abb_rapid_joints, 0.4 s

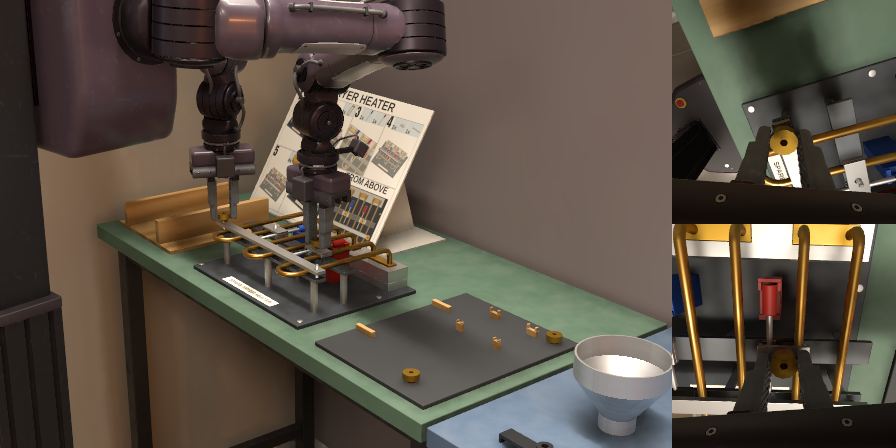R joints 86 29 -109 101 -69 -8 -16, 428 -99 102, 0 0 -100, -5 -100 0, 23. L joints 92 31 -117 108 -65 -6 43, 405 115 104, 0 0 -100, 85 -53 0, 24. Torso joints 793. Base. Camera -755 -1248 702, 69 65 -33, 68 -73 0
T_ROB_R: MoveAbsJ [85.8,29.3,-109.3,101.3,-69.4,-7.9,-15.8], vmax, fine, tool0;
T_ROB_R: g_MoveTo 23.5;
T_ROB_L: MoveAbsJ [92.0,30.9,-117.1,108.1,-64.7,-6.5,43.5], vmax, fine, tool0;
T_ROB_L: g_MoveTo 23.8;
Set_torso [792.8];
Set_base [0.0,0.0,0.0];

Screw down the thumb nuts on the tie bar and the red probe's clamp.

T_ROB_R: MoveAbsJ [82.1,30.3,-104.4,100.6,-73.0,-10.5,37.4], vmax, fine, tool0;
T_ROB_R: g_MoveTo 0.0;
T_ROB_L: MoveAbsJ [97.0,28.5,-123.4,109.0,-59.7,-3.8,3.9], vmax, fine, tool0;
T_ROB_L: g_MoveTo 0.0;
Set_base [0.0,0.1,0.0];
